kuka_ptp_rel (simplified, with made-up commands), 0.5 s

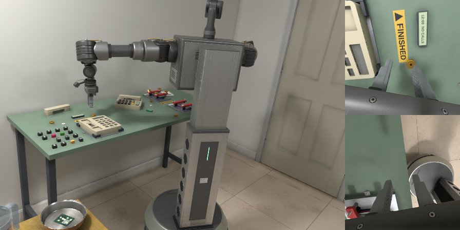R joints 93 33 -115 122 -68 -10 51, 418 -229 96, 0 0 -100, -82 -58 0, 38. L joints 98 100 -116 108 -73 -6 19, 255 620 91, 0 -1 -100, 98 20 0, 38. Torso joints 780. Base. Camera -1465 615 692, 90 -27 -35, -25 -96 10

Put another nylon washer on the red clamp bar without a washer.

R: PTP_REL {A1 0.15, A2 -0.03, A3 0.06, A4 0.04, A5 -0.08, A6 0.17, A7 0.09}
L: PTP_REL {A1 -7.81, A2 4.35, A3 0.45, A4 -23.08, A5 8.04, A6 9.39, A7 -26.15}
SET_torso({t1 -1.2})
